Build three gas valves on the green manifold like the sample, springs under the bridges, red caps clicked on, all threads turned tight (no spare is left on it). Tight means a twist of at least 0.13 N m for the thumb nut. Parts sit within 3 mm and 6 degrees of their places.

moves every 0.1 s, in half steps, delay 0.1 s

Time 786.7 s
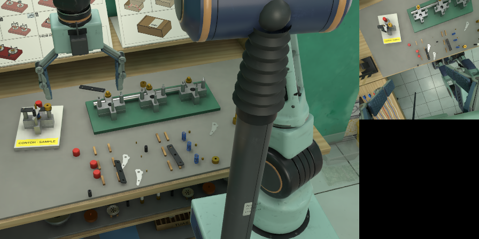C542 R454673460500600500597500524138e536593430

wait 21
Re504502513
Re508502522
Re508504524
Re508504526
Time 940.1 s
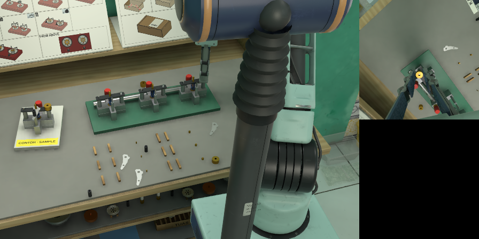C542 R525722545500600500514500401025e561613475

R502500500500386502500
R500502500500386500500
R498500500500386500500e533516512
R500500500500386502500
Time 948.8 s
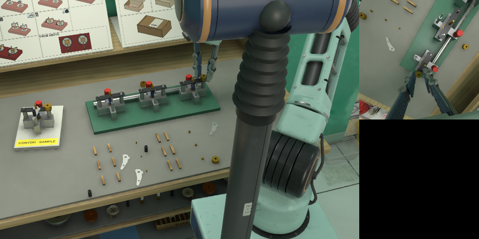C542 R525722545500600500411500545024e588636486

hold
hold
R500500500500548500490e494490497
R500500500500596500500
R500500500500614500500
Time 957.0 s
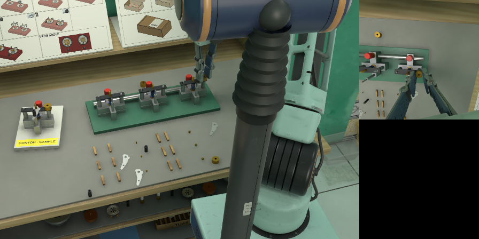C542 R525722545500600500592500539019e572619479

R500498500500616500500
R500498500500616500500
R500498500498618498500
R500498500498614498500e469488491
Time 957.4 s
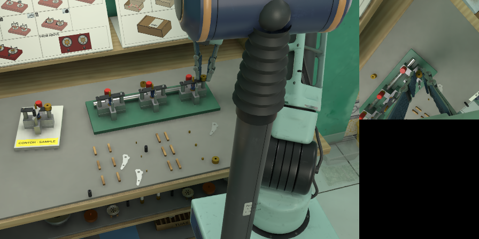C542 R525722545500600500588500453019e565615476

R500498500500614498500
R500498500500616498500
R500498500500616498500
R500498500500618498500e471492491
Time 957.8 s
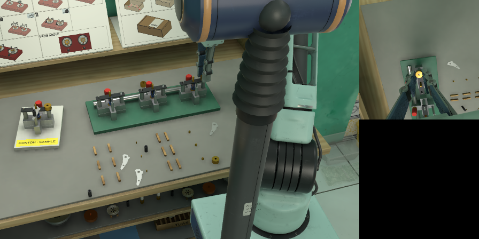C542 R525722545500600500520500402019e558612474

R500498500498616498500
R500498500498616500500
R500498500500620500500
R500498500500610498500
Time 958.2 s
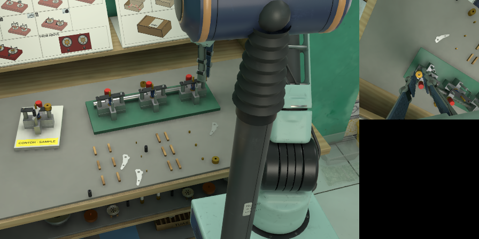C542 R525722545500600500438500422019e552611472

R500498500500570498500e487496496
R500498500500524500500
hold
hold
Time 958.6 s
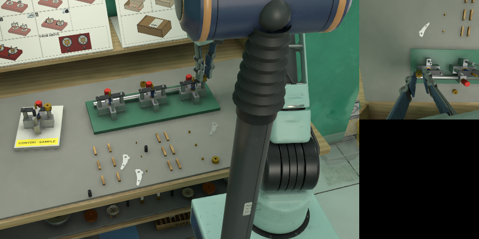C542 R525721545500600500417500445019e550610472

R500498500500520500500e483498495
R500498500500536500500e467496490
R500498500500526498500
R500498500
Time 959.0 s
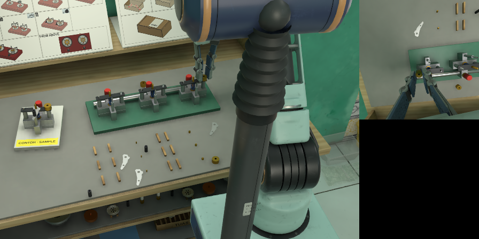C542 R525721545500600500409500458019e547610471

R500498500500502500500
hold
R500498500500500500510
R500498500500500500506
hold
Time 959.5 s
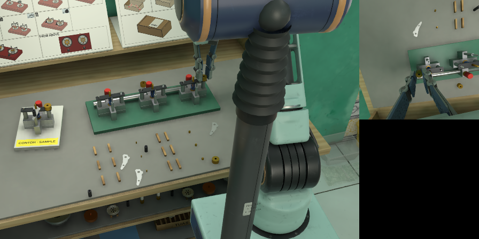C542 R525721545500600500408500460022e546610471

hold
R500498500
R500478500e492492488
R501458494500498500506e488484478
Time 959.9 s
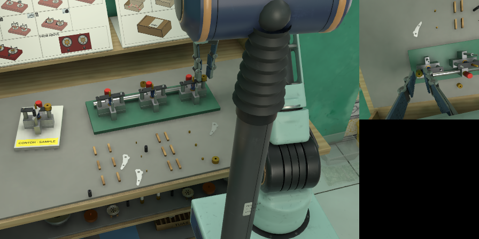C542 R525719545500600500408500460025e545609470

R502460462498482500500e496472463
R506476430494464497500e508464451
R507496410495454495500
R508514404495450495500
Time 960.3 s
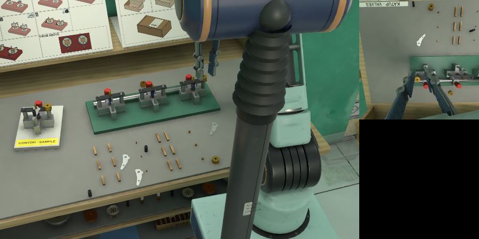C542 R526714532502600498420501440031e546602459

R507522402493450495500
R507526402493450495500
R509528402493450495500
R508530404495450493500
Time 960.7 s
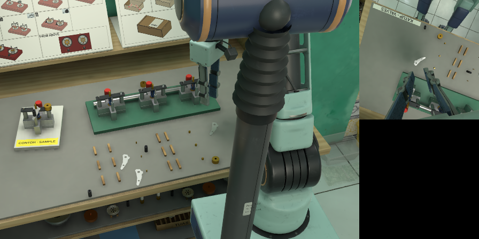C542 R527719513507600496445501417031e547597451

R508532404497450493500
R506534404497452493500
R508536408497452493500
R507538414497456493500
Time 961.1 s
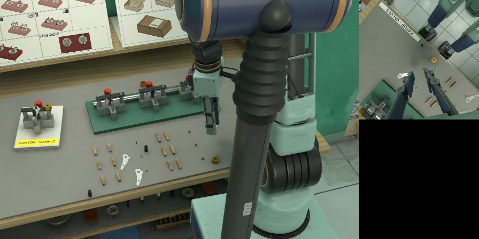C542 R529727489514599499485501401031e547593438

R506538432497466493500
R504534454499476496500
R502524476498488498500
R501510494
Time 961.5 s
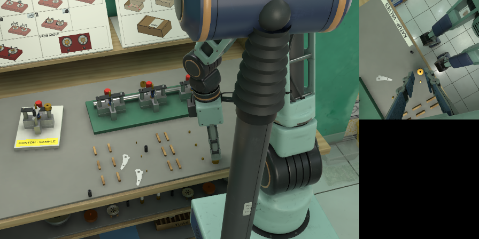C542 R530734478518598501504500400031e546593437

hold
hold
R500500500
hold
hold
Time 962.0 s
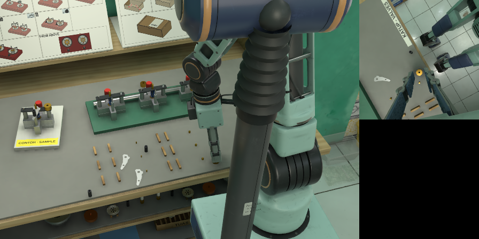C542 R530735478518598501504500400031e545593438

hold
R500502500
hold
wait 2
R500512500
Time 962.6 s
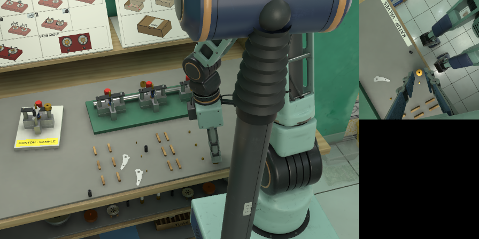C542 R530735478518598501504500400031e545593438

R500522500
R500522500
R500516500
R500510500
